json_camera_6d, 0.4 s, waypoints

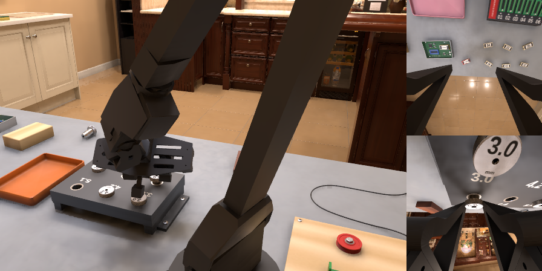R -83 66 608, 9 35 93, -99 -4 11, 25. L -742 -259 883, 1 91 41, -94 -14 33, 66. Camera 370, 1 -91 -41
{"right": {"position": [-0.083, 0.066, 0.608], "rotation": [-0.074, 0.935, -0.348, -0.994, -0.039, 0.106], "gripper": 0.025}, "left": {"position": [-0.742, -0.259, 0.883], "rotation": [-0.353, 0.389, -0.851, -0.936, -0.138, 0.325], "gripper": 0.066}}

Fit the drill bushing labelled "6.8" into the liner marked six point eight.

{"right": {"position": [-0.083, 0.070, 0.609], "rotation": [-0.074, 0.935, -0.348, -0.994, -0.039, 0.106], "gripper": 0.040}, "left": {"position": [-0.742, -0.259, 0.883], "rotation": [-0.353, 0.389, -0.851, -0.936, -0.138, 0.325], "gripper": 0.066}}
